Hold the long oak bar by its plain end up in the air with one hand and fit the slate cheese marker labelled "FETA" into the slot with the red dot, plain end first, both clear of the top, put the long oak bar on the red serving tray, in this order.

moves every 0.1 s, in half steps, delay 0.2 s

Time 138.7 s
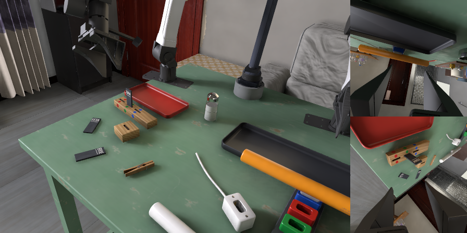C533 R453576430503570429574451455075 L597578356453557433582500443075

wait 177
R475506486509492517473 L482490503502510494489
R453514468521482534500 L460478507503522488500
R439524441532466552500 L425460512503542484500
R431530411537452563500 L393444517502558480500
R431536389540444569500 L365438523501570482500
R438544381538442567500 L346444532503578482500
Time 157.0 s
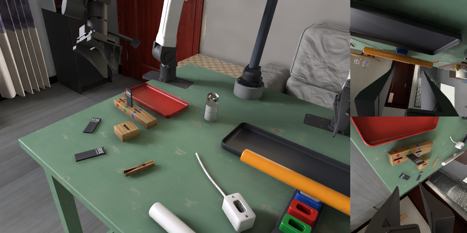C533 R452578427504574433579457457048 L593578357449560438577500436064

R449554388535448559500 L339460539504580480500
R458562407530456550500 L335468543505580482500
R474570446525468534500 L333476546503578484500
R484570481522480522500 L337484549503574486500
R490554499515488515500 L354492550503564488500
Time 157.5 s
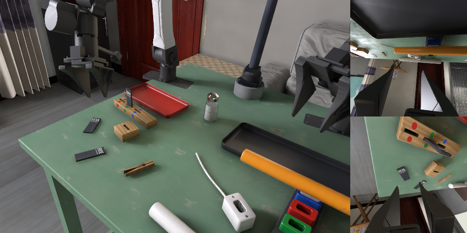C533 R447586406499586449598490482048 L565568361434567466543496410064

L375498548503556490500
L407502542501544492500
R496522504506496504500 L436504533502532494500
L462502523502522494500
R500518504
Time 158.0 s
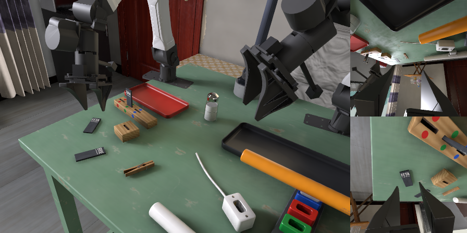C533 R446593404495590456599500489048 L538566367430571491508495400064

hold
hold
L495500510
hold
hold
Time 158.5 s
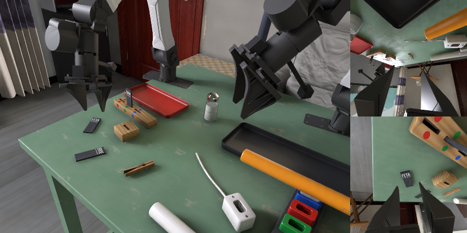C533 R445594404495590456599500490048 L534567369431572495501495400064

hold
hold
hold
hold
hold
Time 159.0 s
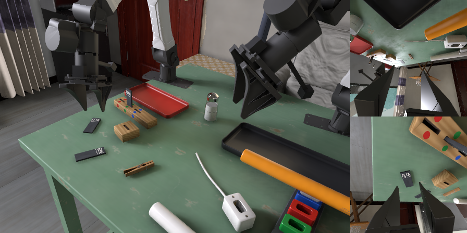C533 R445594404495590456599500490048 L534567369431573495501495400064

hold
hold
R491508491495496508500
R484506481487496515500
R487532483
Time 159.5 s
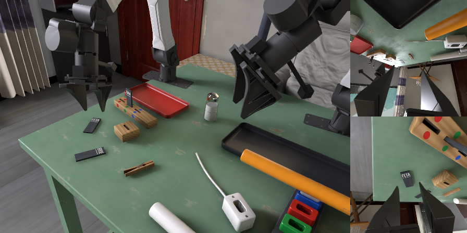C533 R445594404495590456599500490048 L534567369431573495501495400064

R493556493493496511500
R498562498497496508500
R498556498500496506500
R498550498
R498542500
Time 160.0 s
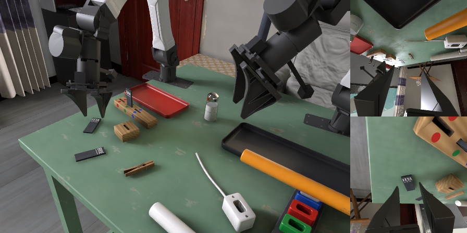C533 R445599403493588453599503490048 L534567369431573495501495400064

R500532502
R500530502502496504469
hold
hold
R504530504
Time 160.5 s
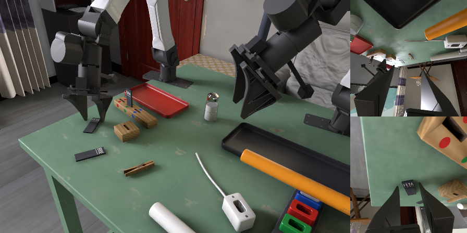C533 R444602403491588453599504490037 L534567369431573495501495400064

hold
hold
R504530504504496502490
R504530504504496502510
R504530504504496500509
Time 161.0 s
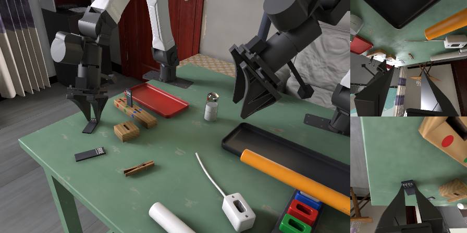C533 R444602402491587452599505490024 L534567369431573495501495400064

R506532505506496500500
R506538505
R506546505506496500484
R506548505
hold
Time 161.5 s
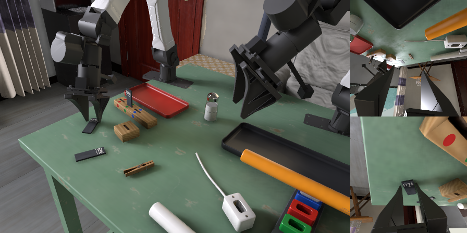C533 R444602402491587452599505490033 L534567369431573495501495400064

hold
hold
R509548515510498497490
hold
hold
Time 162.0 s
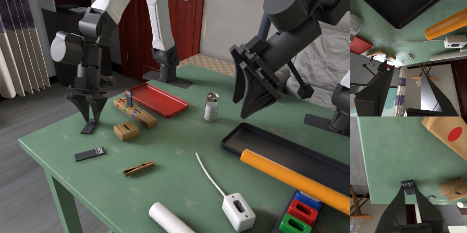C533 R444602401490586450599506491024 L534567369431573495501495400064

hold
R517496515505508488500 L478504522502516498489
R525448514500518476500 L459510537502528498500
R532414518497536460500 L433518560502542496500
R538382519494552444500 L412528579504554494500
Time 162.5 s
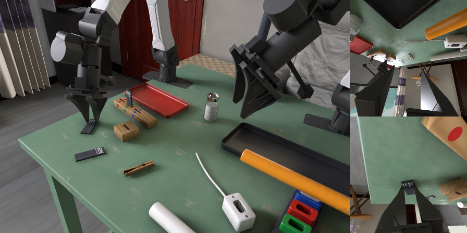C533 R444602401491586450599505491023 L534567369431573495501495400054

R531356514487568437500 L397536595505562492500
R527348514484582429500 L390542601505566490500
R536360519487588419500 L388548605505568488500
R544374523491590410500 L390552607505568488500
R546384522492590406500 L394556607505568486500
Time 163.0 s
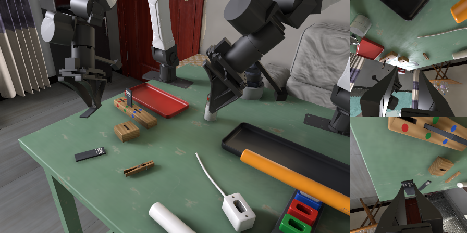C533 R445587403497586448593483467023 L519571380435575513476496403053

R544382521492590404500 L398560605507566485500
R540378519492590404500 L403564596505562488500
R535374515492590406500 L411564587505556490500
R533372513492588406500 L428564574503546492500
R531372512490586406500 L445562561504536494500
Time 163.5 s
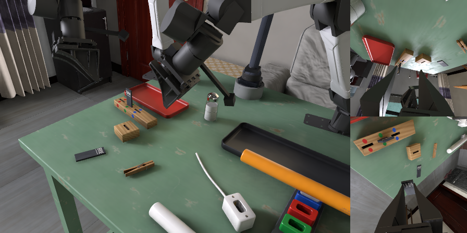C533 R448571407509582444550448431023 L495578396446577534444497417053

R527376512491584408500 L470558547504528494500
R521382512491580412500 L491554535505520492500
R517396513492570422500 L502542524
R515412511493558432500 L505530518
R513426509492546446500
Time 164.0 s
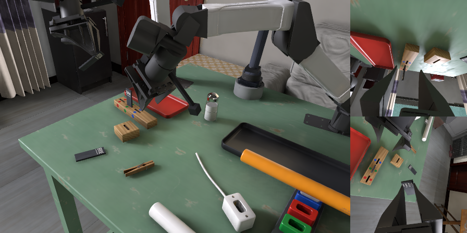C533 R450555411518575436486438423023 L483587404453577544429497430053

R511440507493534460500
hold
hold
hold
hold
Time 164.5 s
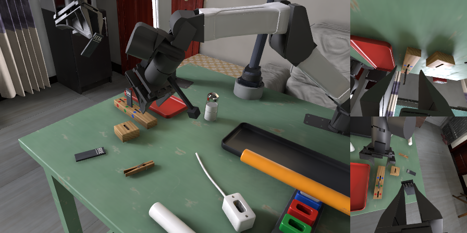C533 R450546413520569431450446432023 L483589405456577545428499431053

hold
hold
hold
hold
hold
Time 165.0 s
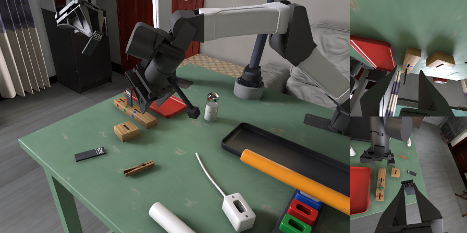C533 R451545413521569430447448433023 L483589405456577546428499431053

hold
hold
hold
hold
hold
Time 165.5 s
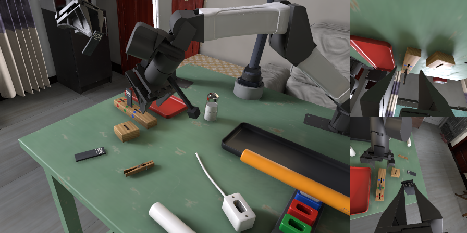C533 R451545413521569430447448433023 L483589405456577546428499431053

hold
hold
hold
hold
hold
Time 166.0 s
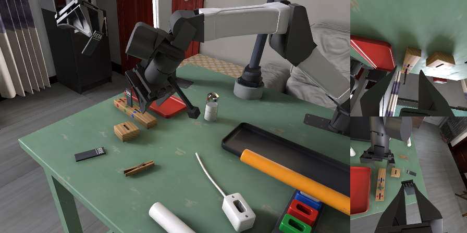C533 R451545413521569430447448433023 L483589405456577546428499431053

hold
hold
hold
hold
hold
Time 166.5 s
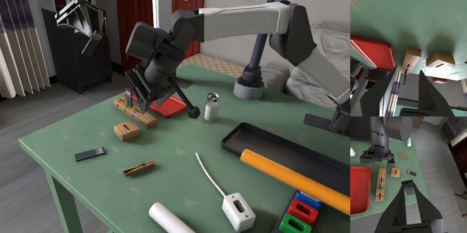C533 R451545413521569430447448433023 L483589405456577546428499431053

hold
hold
hold
hold
hold
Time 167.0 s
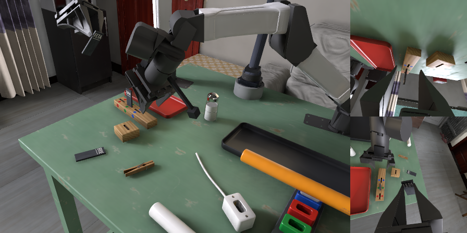C533 R451545413521569430447448433023 L483589405456577546428499431053

hold
hold
L491534515504508502500
L481556516504510506500
L477576518504512506500
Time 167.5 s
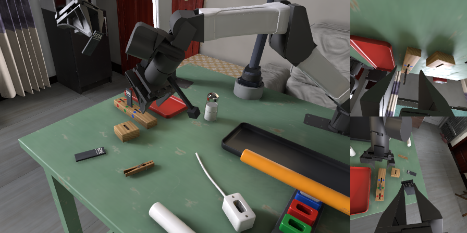C533 R451545413521569430447448433023 L483589405456577546428499431053

L481592518
L487592517504510500500
L493584515
L495568514504508500500
L497552514
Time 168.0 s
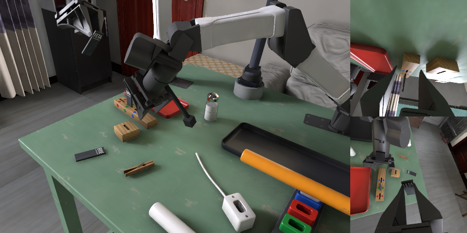C533 R451545413521569430447448433023 L481596406456576547426498433053

L497542514504506500500
hold
hold
L497532514504506500460
L497532514504506500460
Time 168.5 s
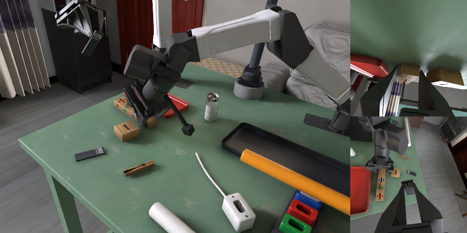C533 R451545413521568430447448433023 L481601406456576548425499434053

L501532514504506498460
L501534514504506498490
L501534514504506498490
L501534514504506498490
hold
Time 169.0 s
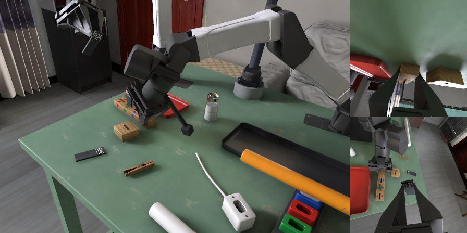C533 R451545413521568430447448433023 L481601406456576548425498434036

hold
hold
hold
hold
hold
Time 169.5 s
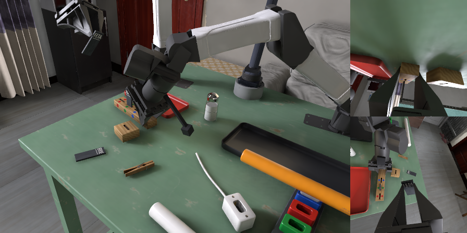C533 R451545413521568430447448433023 L481601406456576548425498434036

hold
L497482508502494498500
L492436505500480500500
L489408509500460500500
R506478502494504495500 L483386517500442502500
